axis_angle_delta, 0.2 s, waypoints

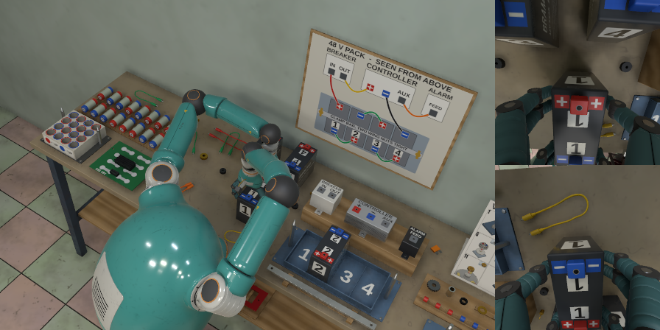R 363 158 115, 0 -1 -100, -50 86 0, 69, tips 0 -45 145, 12 41 146, -12 41 146. L 458 215 115, 0 1 -100, 51 -86 -1, 69, tips 0 46 145, 12 -41 147, -12 -41 147. Base. Camera -274 -896 1603, 35 59 -73, 89 -46 5

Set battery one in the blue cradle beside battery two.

right position: 0.0 0.0 1.0; rotation: 0.05 -0.27 -0.96 0.6; gripper: 5.5; thumb: 0.0 4.5 -1.5; index: 0.0 -3.7 -0.9; middle: 0.0 -3.6 -0.9
left position: 0.0 0.0 1.0; rotation: -0.02 -0.28 -0.96 0.6; gripper: 5.4; thumb: 0.0 -4.5 -1.4; index: 0.0 3.7 -1.0; middle: 0.0 3.7 -1.0
base: 0.0 0.0 0.0
